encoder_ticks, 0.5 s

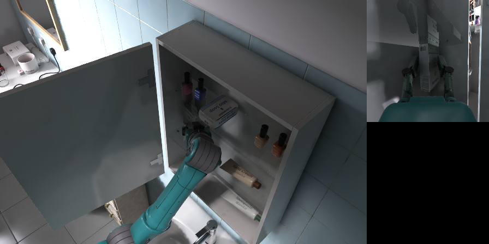R joints 17 83 65 57 -105 -31, 1087 -47 1438, 53 68 -50, -79 61 0, 46. Camera 607 -542 2203, 45 51 -73, 74 -67 -1
2245,2989,2789,2699,851,1694,46

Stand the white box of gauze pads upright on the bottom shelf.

2248,2970,2844,2709,832,1725,46
